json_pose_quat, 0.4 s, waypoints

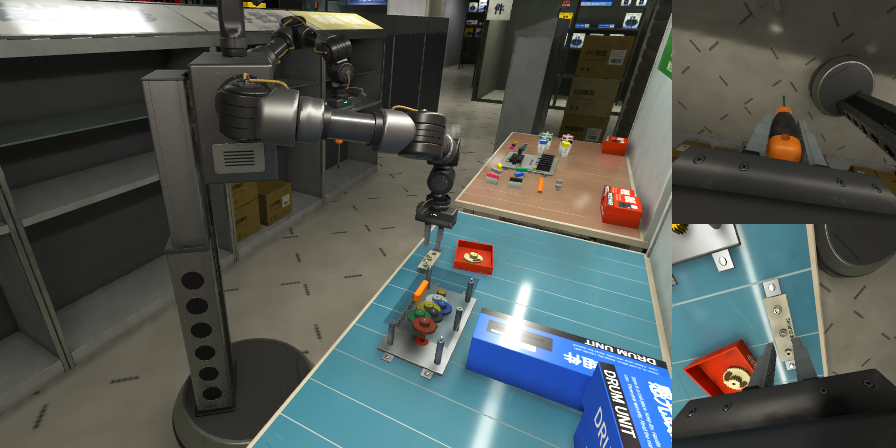R 590 -120 61, 0 0 -100, -74 67 0, 24. L 401 381 290, 0 0 -100, -69 -72 0, 33. Base. Camera 86 -1112 661, 18 87 -45, 98 -19 2
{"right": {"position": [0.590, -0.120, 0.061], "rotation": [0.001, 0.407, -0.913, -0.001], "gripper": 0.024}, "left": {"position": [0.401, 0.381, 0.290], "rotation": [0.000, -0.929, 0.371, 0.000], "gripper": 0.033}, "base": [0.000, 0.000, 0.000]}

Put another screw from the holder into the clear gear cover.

{"right": {"position": [0.588, -0.123, 0.024], "rotation": [-0.001, 0.408, -0.913, -0.001]}, "left": {"position": [0.400, 0.380, 0.291], "gripper": 0.001}}
